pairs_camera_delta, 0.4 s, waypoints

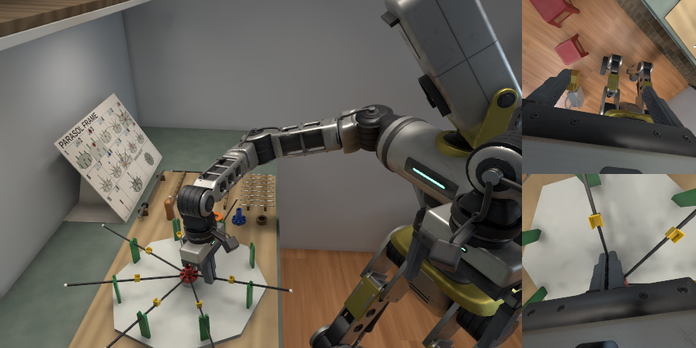R -118 238 823, 7 88 48, -40 46 -79, 2. L 245 169 470, -3 86 52, -43 -48 77, 110. Base. Camera 701, 3 -86 -52

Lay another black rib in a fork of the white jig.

R: position x=+0 y=+6 z=+4 rotation rx=+0.1 ry=-0.2 rz=+0.1 grip=-2 | L: position x=+0 y=+0 z=+0 | base forward=+0 left=+0 turn_left=+0.0
